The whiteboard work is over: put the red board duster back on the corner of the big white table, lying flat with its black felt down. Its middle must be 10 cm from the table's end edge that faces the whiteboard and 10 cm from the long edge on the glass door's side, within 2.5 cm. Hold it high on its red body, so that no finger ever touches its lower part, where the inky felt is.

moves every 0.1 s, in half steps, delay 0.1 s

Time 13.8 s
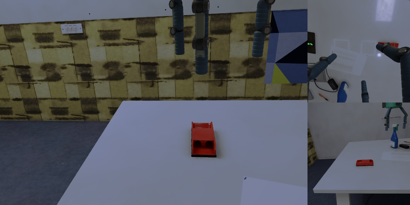C522 R521525349500600500439500579128e420374341

hold
R501504514500502500500
R502514536500504500500
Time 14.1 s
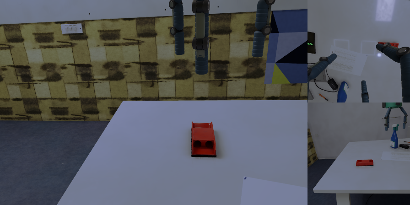C522 R521525350500600500439500579128e420374341

R505526562500506500500
R505536580500508500500
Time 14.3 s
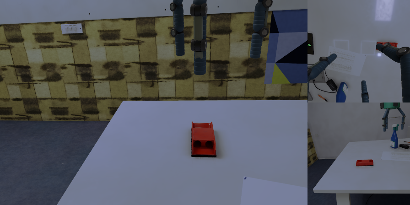C522 R522527356500600500441500581128e421375344

R506544590500510500500
R506548594500510500500
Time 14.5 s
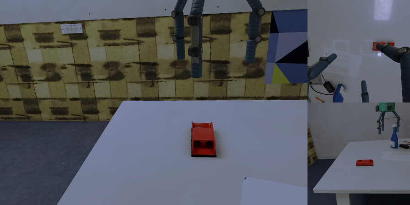C522 R522532365500600499444500583128e424378349

R506550592502510500500
R506554590502510498500
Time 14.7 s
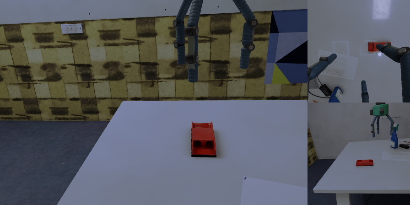C522 R523537374499600499447500585128e427382354

R506558586502510498500
R506562584502510498500
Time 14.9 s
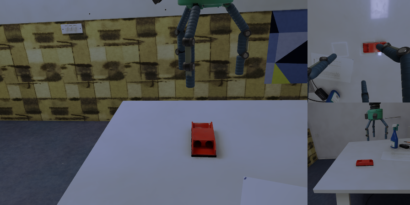C522 R523545385500600499451500587128e430386359

R507568578502510500500
R505574572502510500500
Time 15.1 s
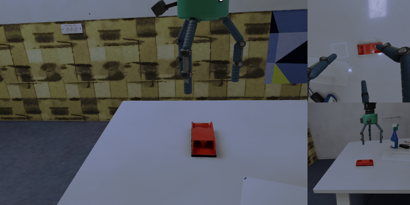C522 R524550391500600499453500588128e433391364

R505582562502510498500
R502590550502510498500
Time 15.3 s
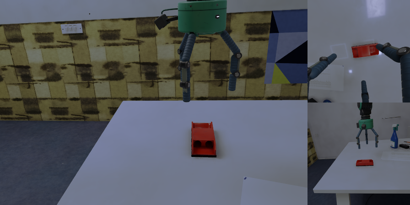C522 R525558398499600499457500590128e437397368

R501584532502508498500
R501568516502506500500
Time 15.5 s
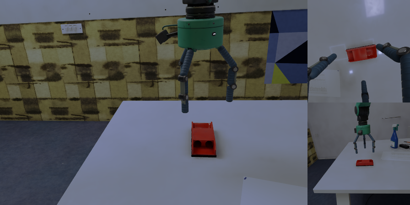C522 R525568402499600499460500591128e440403372

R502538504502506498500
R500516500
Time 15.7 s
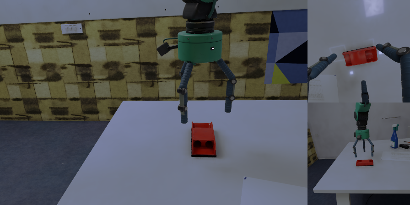C522 R525573403500600500462500592128e442406372

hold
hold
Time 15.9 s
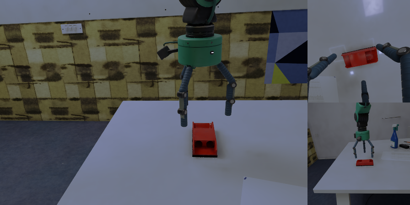C522 R525573403500600500462500592128e442406372

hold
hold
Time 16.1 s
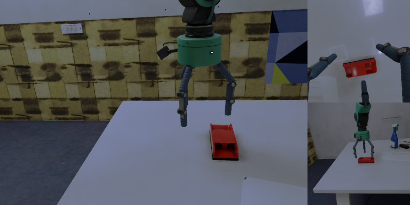C522 R525573403500600500462500592128e442406372

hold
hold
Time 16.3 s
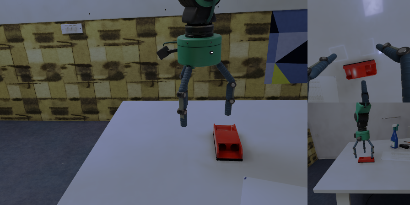C522 R525573403500600500462500592128e442406372

hold
R526504491
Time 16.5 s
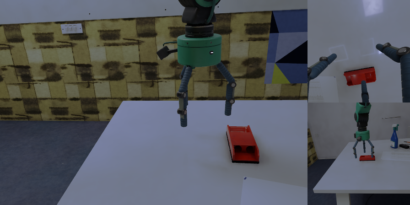C522 R525573403500600500462500592128e442406372

R553510484
R575520477
